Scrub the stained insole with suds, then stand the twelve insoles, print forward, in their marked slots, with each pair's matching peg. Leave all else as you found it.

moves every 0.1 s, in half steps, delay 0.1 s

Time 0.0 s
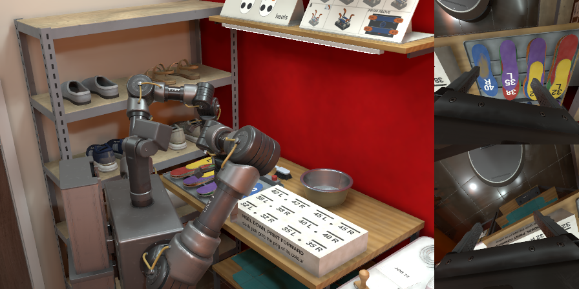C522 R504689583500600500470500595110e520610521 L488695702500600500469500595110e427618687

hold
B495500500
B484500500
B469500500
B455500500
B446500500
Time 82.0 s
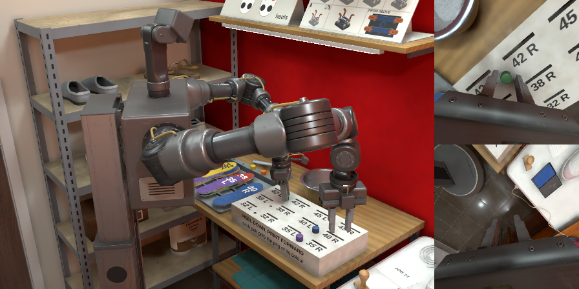C522 R576669522500600500600500508032e544577474 L560716652513599496472500404036e530626707

L490468537500494503508
L484472555501490506500
L480482577501486506500e453474552
L475492594500484507500
L473500602500482507500
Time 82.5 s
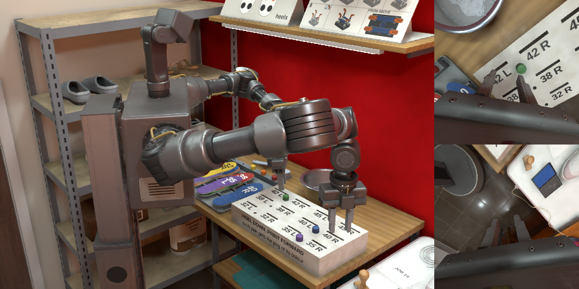C522 R576669521500600500600500508032e544577474 L557709664511599497478499402044e523620716

L471502606501480508500
L469504604501482508500
L471506606501482508500
L472508604501482508500
L472510604498480509500e443492530
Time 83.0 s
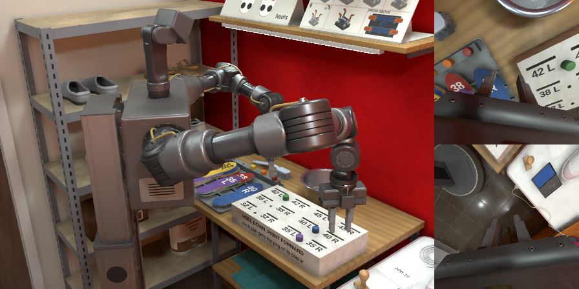C522 R576669522500600500600500508032e544578474 L549710691504600498495498400044e505618730

L471512606500480507500
L473512607501482508500
L472514604501482508500
L473512602501482508500
L473516600501482508500
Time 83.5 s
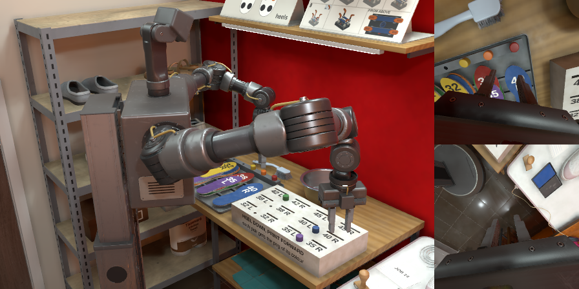C522 R576669522500600500600500508032e544577474 L542713719497600498513498401044e492618736

L474518595501484506500
L477522580501486506500
L483526560502488504500
L492524537
L496522519502496501500
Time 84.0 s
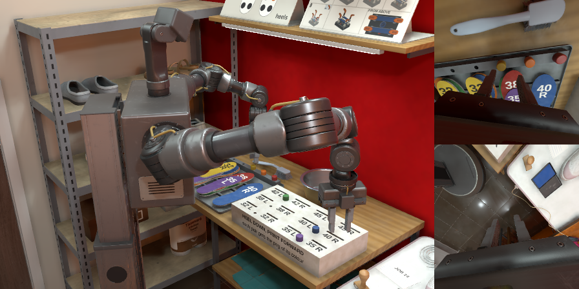C522 R576669522500600500600500508032e544577474 L535718742491600497527499404044e489620737

L498514506
L499506502
hold
hold
hold
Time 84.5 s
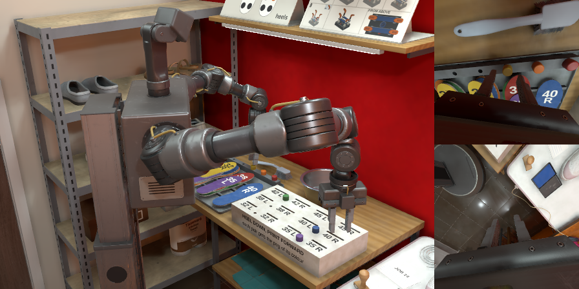C522 R576669522500600500600500508032e544577474 L535722744490600497528500404044e490622736

L501504498
L501510498
L501516498
L500522500
L500524500
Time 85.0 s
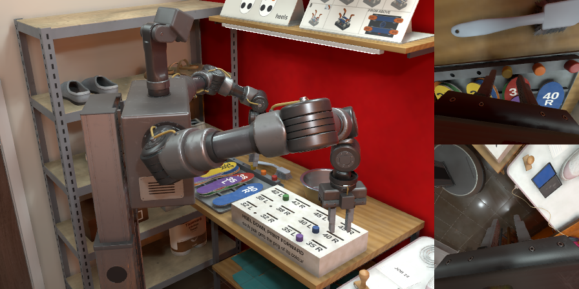C522 R576669522500600500600500508032e544577474 L535724744490600497529500404044e491623736

L498522499
L500514500
L500510500
hold
hold
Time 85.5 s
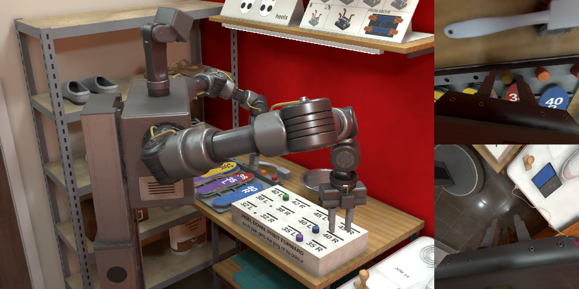C522 R576669522500600500600500508032e544577474 L535729744490600497529500404044e492625735

L500498500500500500472
hold
L500500500
hold
hold
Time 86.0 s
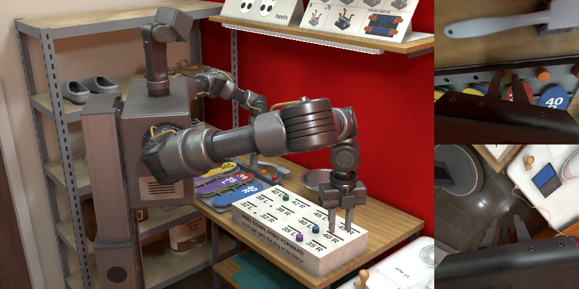C522 R576669522500600500600500508032e544577474 L535729744490600497529500404023e492625735

hold
L500498500500500500492
L500492500
L500482500
L500468500
L500456497e490472507
L500446487500502500500
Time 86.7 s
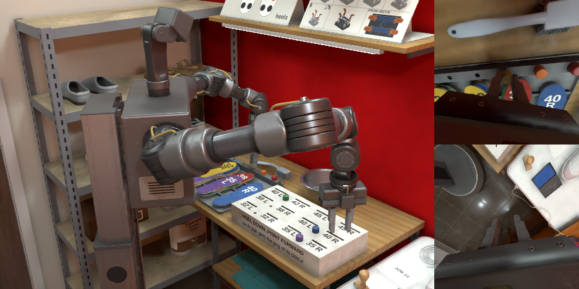C522 R576669522500600500600500508032e544577474 L535725744491600497528500404022e491623736

L502446474499504502500
L504452455499508502500
L503464435500510500500
L505472414500514500500
L506480402499516502500
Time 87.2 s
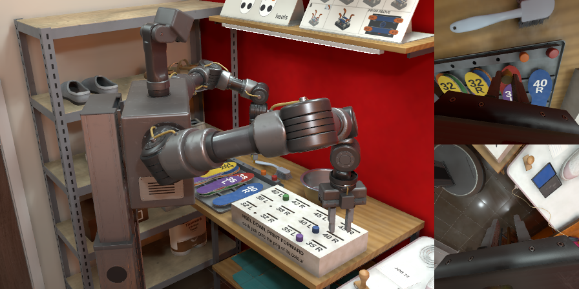C522 R576669522500600500600500508032e544577474 L535713735491600498524500403022e488617737

L508484396499516502500
Re500500500 L507484393499516502500e541482486
L506484392499516502500e553472480
L505484394500516500500e558472476
L502486394500516500500e559486472
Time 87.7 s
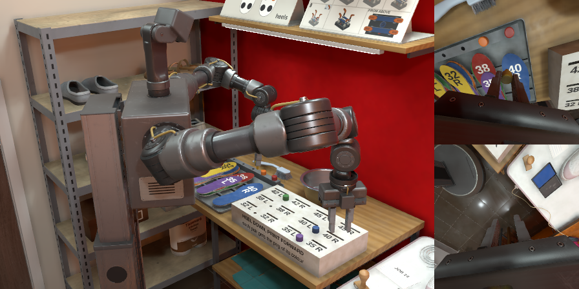C522 R576669522500600500600500508032e544577474 L537708711490599499510500401022e496614734

L500488393499516502500e565490466
L493494395499516502500e568484459
L489496394497516500500e569482451
L485498394497514500500
L482500394499514502500
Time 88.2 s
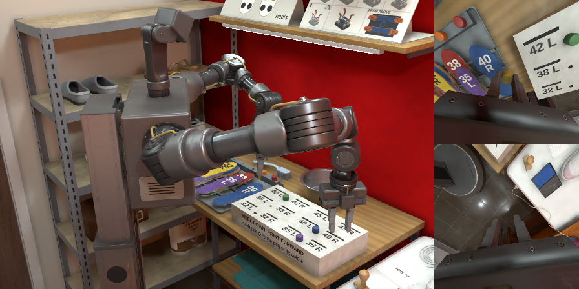C522 R576669522500600500600500508032e544577474 L537705683490599501495501400022e514609724

L482500394500514500500
L482502394500514500500
L482502394500514500500
L482502394499514502500e573494399
L485506404499512502500e564484398
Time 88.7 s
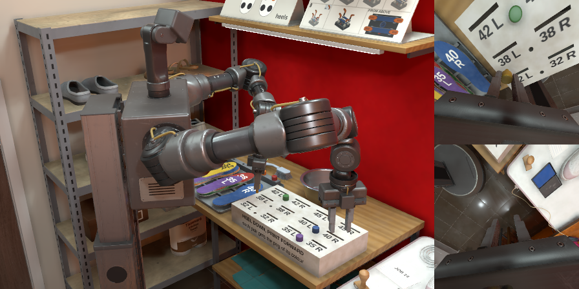C522 R576669522500600500600500508032e544577474 L532706651490599503481501402022e534612704

L485510414498510499500e551494406
L487514433498508499500
L491516456499506502500
L495518476499504502500
L499516492
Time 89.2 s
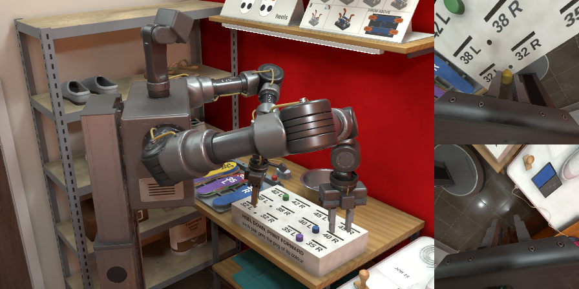C522 R576669521500600500600500508032e544577474 L528708632490599503473500404022e546612682

L500510497
hold
hold
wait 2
L500502500
L500506500
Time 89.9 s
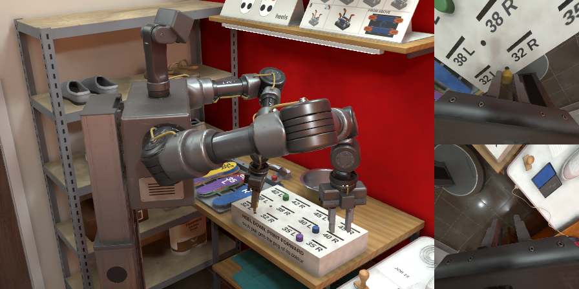C522 R576669521500600500600500508032e544577474 L528711630490599503472500404022e546614680

L501508498
L501508498
L500510500
L499510502
L499510502
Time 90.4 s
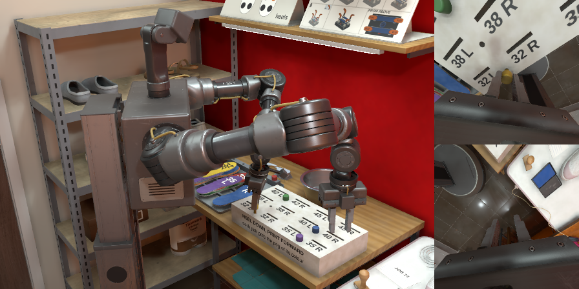C522 R576669521500600500600500508032e544577474 L528713629489599503472500404022e547616680

L500510500
L500510500
L500510500
L500510500
L500510500
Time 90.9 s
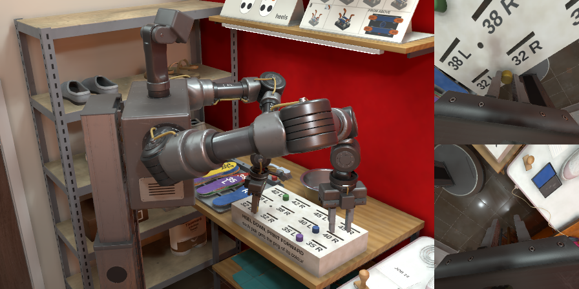C522 R576669522500600500600500508032e544577474 L528715630489599503472500404022e546618680

L500506500
hold
L498500499
hold
L500500500
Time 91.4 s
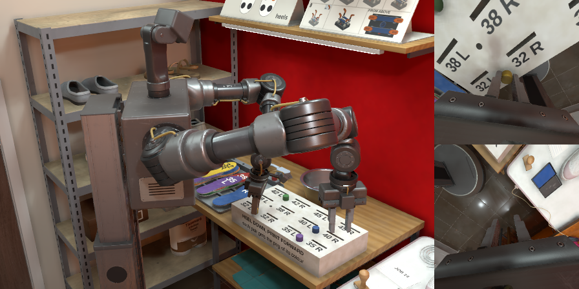C522 R576669522500600500600500508032e544577474 L528717630489599503472500404022e546620680

L500500500500500500514
hold
hold
hold
hold
hold
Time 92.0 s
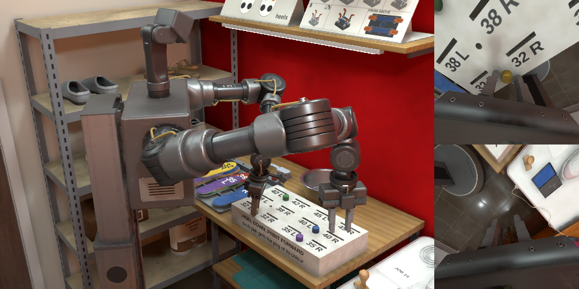C522 R576669522500600500600500508032e544577474 L528717630490599503472500404036e546620680

L500494500
L500486500
L501478506
L504472515500498500500
L509470532501496498508
L516472552500494497500
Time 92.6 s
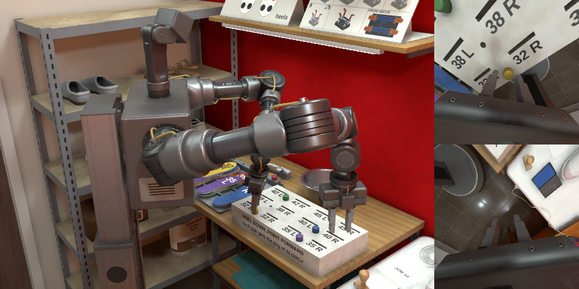C522 R576669521500600500600500508032e544577474 L529713631490599503472500404036e546616682

L522480571500492497500
L527492588500490497500e453482587
L530500597500490497500e445482591
L533500600500488497500
L530502600501488496500
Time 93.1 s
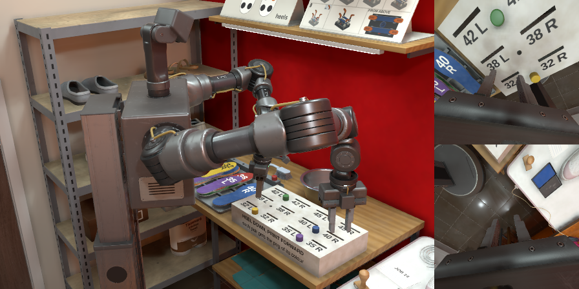C522 R576669522500600500600500508032e544577474 L535709650492600502480500402044e535610702

L531502598501488496500
L533500600501488496500
L532500601501488496500
L530504600501490496500
L532506601500488497500
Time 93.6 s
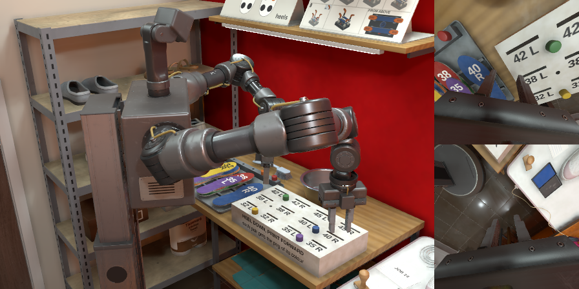C522 R576669522500600500600500508032e544577474 L543709677495600501491500400044e518609720

L533510597500488497500e460496530
L533516597501488496500
L531522593501490496500
L527530588501490496500
L522534574501492496500
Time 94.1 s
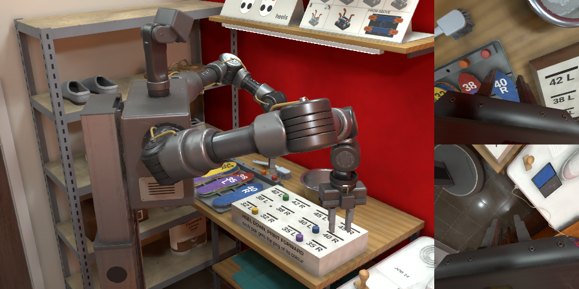C522 R576669522500600500600500508032e544577474 L551712701498600500500500400044e508610728

L516534555501494496500
L512530534
L506524515501498498500
L502516504
hold
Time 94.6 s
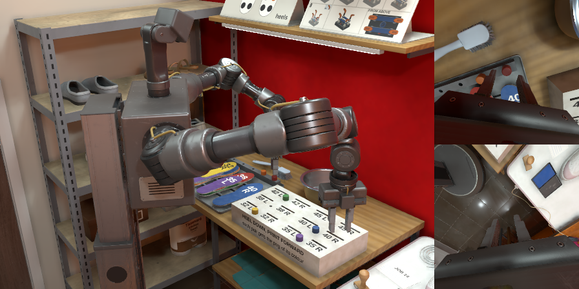C522 R576669522500600500600500508032e544577474 L556720716500600500506500400044e507615728

hold
hold
L500504500
L500510500
L501516498
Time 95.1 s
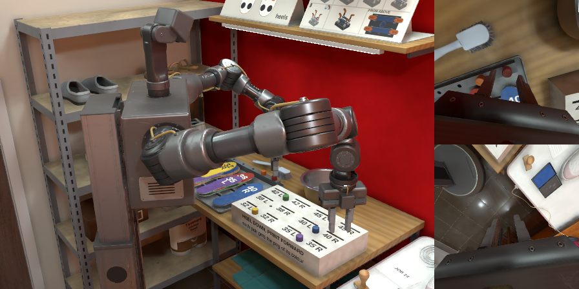C522 R576669522500600500600500508032e544577474 L556722716501600500506500400044e507616728

L501522498
L500524500
L499522502
L500516500
L501508498
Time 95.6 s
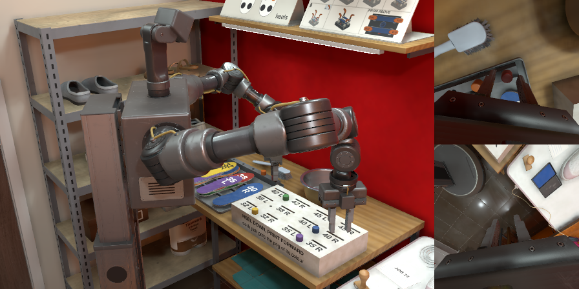C522 R576669522500600500600500508032e544577474 L556728716500600500506500400044e509619727

L500504500
hold
hold
L500500500500500500472
hold
hold
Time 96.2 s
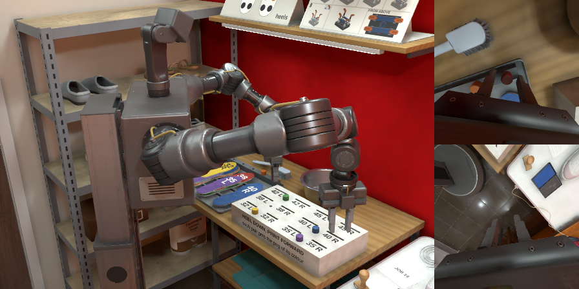C522 R576669522500600500600500508032e544577474 L556729716501600500506500400044e509620727

hold
hold
hold
L498498499500500500492
L498492499
L500482500
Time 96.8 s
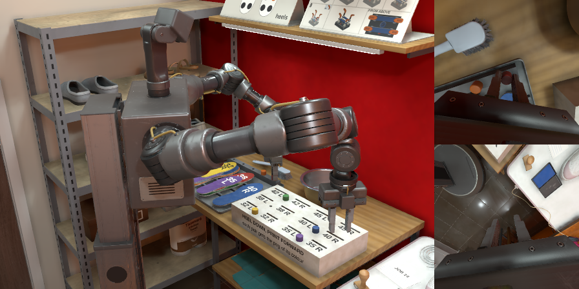C522 R576669522500600500600500508032e544577474 L556729716501600500506500400022e509620727

L500470500
L501456498
L499446492e494466508
L497440480499502502500
L493440462499506502500
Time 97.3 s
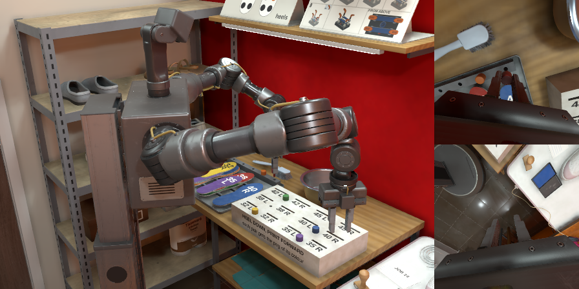C522 R576669522500600500600500508032e544577474 L556720715501600500506500400022e507615728

L491446446500508500500
L488456429500510500500
L486466415499510502500
L485478404500512503500
L485488399500514500500e543490470
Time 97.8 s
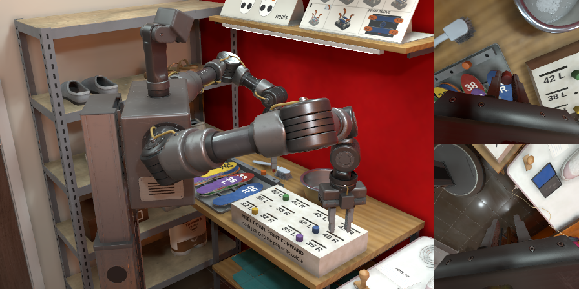C522 R576669522500600500600500508032e544577474 L553706697501600500498500400022e508608728

L484496398499514502500e550490463
L482500397499512502500
L482502394499514502500
L483502395500514500500
L482500397500514500500
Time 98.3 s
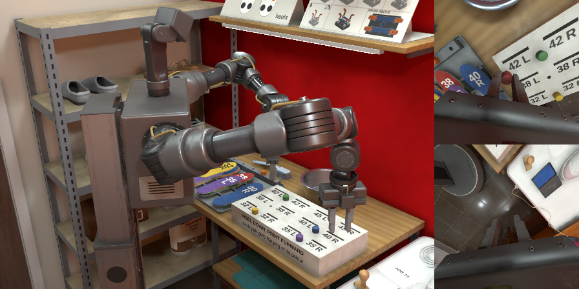C522 R576669522500600500600500508032e544577474 L549706673500600500486500401022e521607718

L484502398499514502500e560502433
L483506405499512502500e558504426
L487510418500510500500
L489516437498508499500
L492518454498506499500
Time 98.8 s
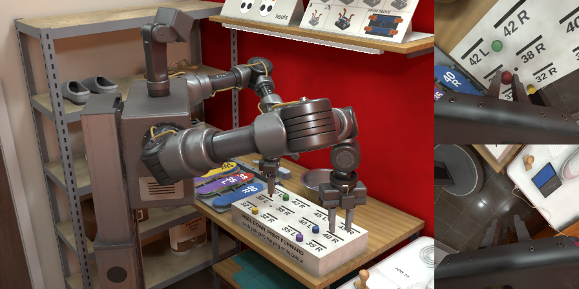C522 R576669521500600500600500508032e544577474 L545707645500600500474500403022e537608699

L497516478
L499514492
L498508499
hold
L500500500
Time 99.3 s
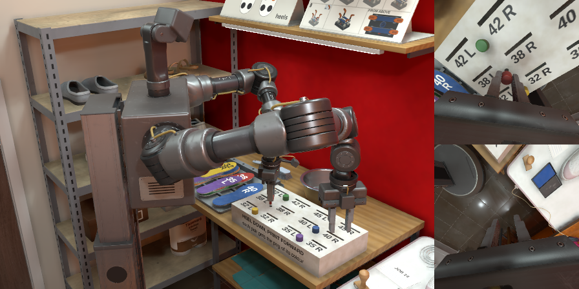C522 R576669522500600500600500508032e544577474 L544711641500600500473500404022e540612694

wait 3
L500502500
L500506500
L500510500
L500510500
L500510500
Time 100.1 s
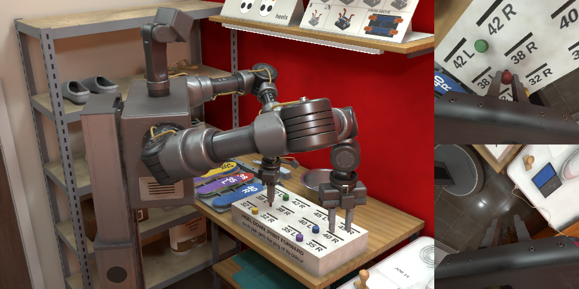C522 R576669521500600500600500508032e544577474 L544712641500600500473500404022e540613694

L500510500
L500510500
L500510500
L500510500
L500510500
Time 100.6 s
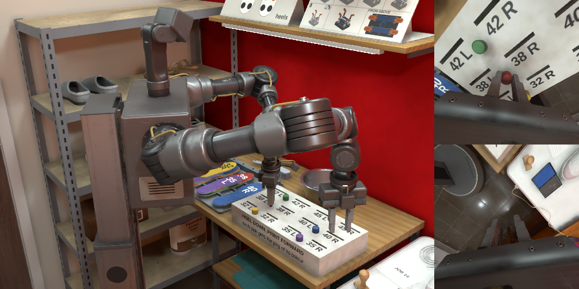C522 R576669522500600500600500508032e544577474 L544715641500600500473500404022e541616693

L500510500
L500510500
L500508500
hold
hold
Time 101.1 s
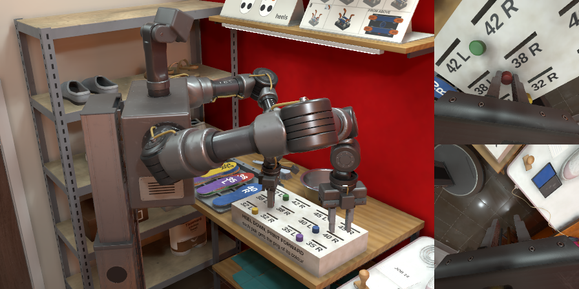C522 R576669522500600500600500508032e544577474 L544718641500600500472500404022e540618693

hold
L500500500500500500514
hold
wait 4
L500496500
L500488500
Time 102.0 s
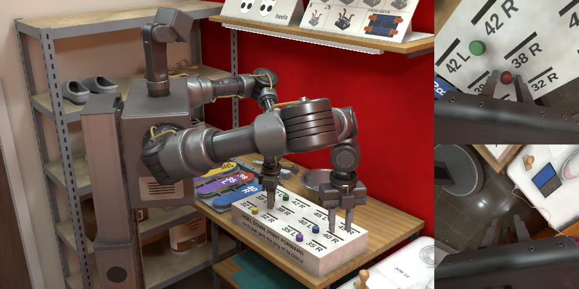C522 R576669522500600500600500508032e544577474 L544718641500600500472500404036e540618693

L499478504
L499470514500498500500
L500468533500496500508
L500472553500492497500e468472549
L501480573499490494500e457478565
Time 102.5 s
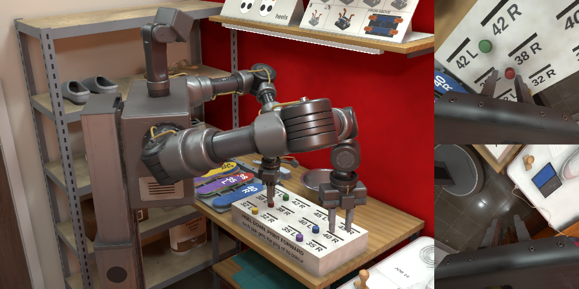C522 R576669521500600500600500508032e544577474 L544712644500600500474500403036e538613697

L501492588499488494500e444488575
L502498601501486496500
L502502604501484496500
L502502604499484494500
L502502604499486494500
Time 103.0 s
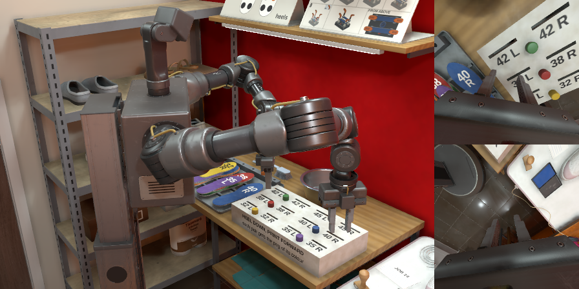C522 R576669522500600500600500508032e544577474 L545709667505600500486501401044e523610717

L502504604500486493500
L502506601500484493500
L502508604499484494500e429502542
L502512604501484496500e431502536
L503514602500486493500e437506531
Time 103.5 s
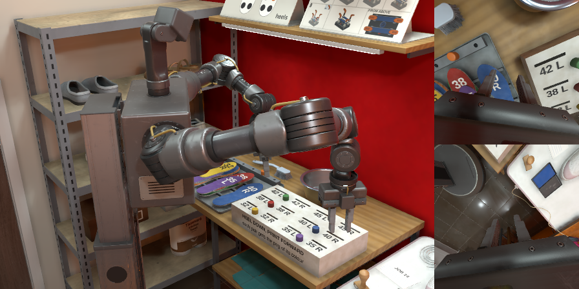C522 R576669522500600500600500508032e544577474 L545711695510599500499500400044e501611732

L501516603500486493500
L500520600501486496500
L502522591501486496500
L504526575501488496500
L501526556501492496500e481518506
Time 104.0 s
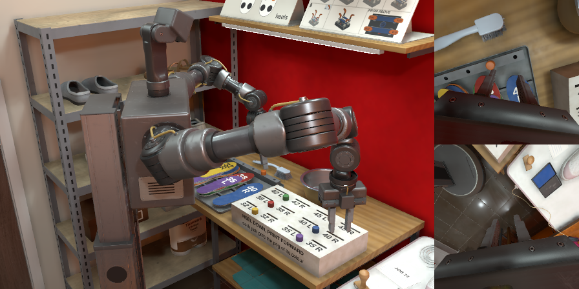C522 R576669522500600500600500508032e544577474 L546716721514599502512500401044e487614738

L500526537501494496500e485518504
L500520517
L501514506
hold
hold
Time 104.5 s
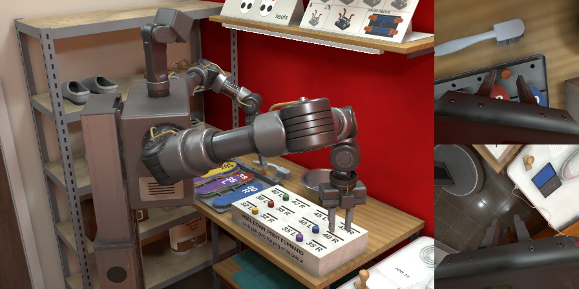C522 R576669522500600500600500508032e544577474 L546721730517599503517500401044e485617738

hold
hold
L500504500
L500508500
L498516499
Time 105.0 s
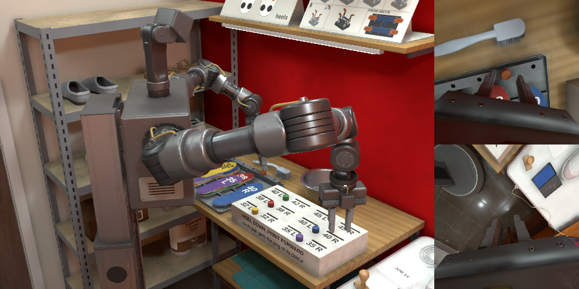C522 R576669522500600500600500508032e544577474 L546723730517598503517500401044e485617738

L498520499
L498522499
L500520500
L500514500
L500508500
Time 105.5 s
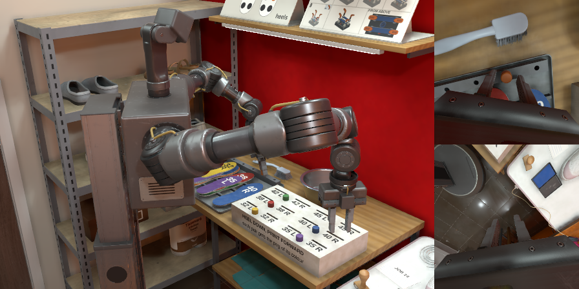C522 R576669522500600500600500508032e544577474 L546728730517599503517500401044e487620738

L500504500
hold
hold
L500500500500500500472
hold
hold
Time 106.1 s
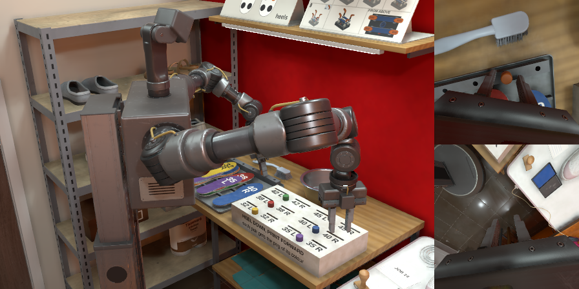C522 R576669522500600500600500508032e544577474 L546729730517599503517500401041e487620737

hold
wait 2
L500498500500500500492
L500490500
L498480499
L498466499
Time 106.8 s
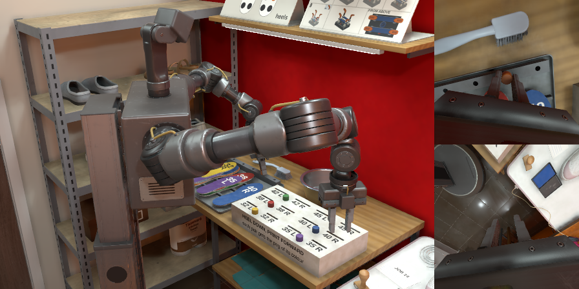C522 R576669522500600500600500508032e544577474 L546728730517599503517500401022e487620737

L500454497
L506446489500502500500
L511442476500504500500
L516448455499508502500
L523456435500512503500
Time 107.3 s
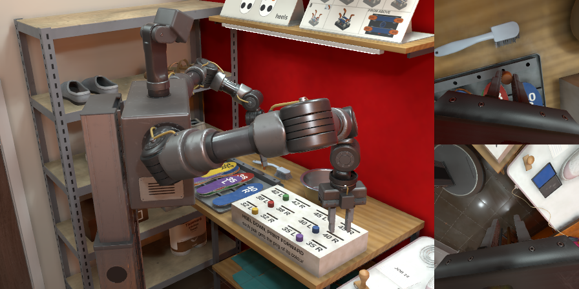C522 R576669522500600500600500508032e544577474 L547716728518598502516500401022e484615739

L532464417502516501500e552482484
L538470406500518500500e562482474
L538476399499520502500e569486471
L538482396500520500500e574490465
L538490399500520500500e574490461
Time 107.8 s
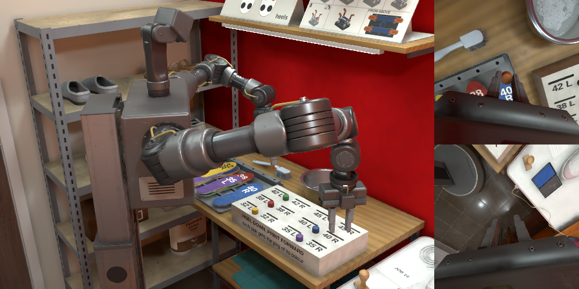C522 R576669522500600500600500508032e544577474 L554707709517599501503500400022e497611734

L539494397498520499500
L539498397497520500500
L539500394500520500500
L539500394500520500500
L538500396500518500500
